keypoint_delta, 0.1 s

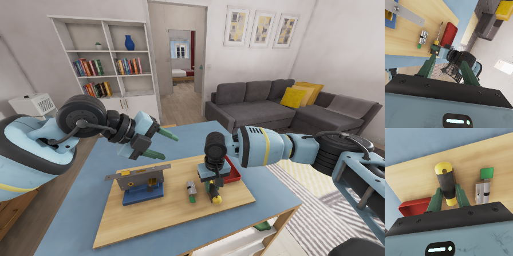R 80 469 325, 2 100 -5, -97 1 -26, 32. L -75 245 305, 64 67 37, 58 -74 33, 60. Base. Camera 507, 0 51 86, 100 0 0

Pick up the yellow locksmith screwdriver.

R499467501468501490529499507 L500500500 B500500500
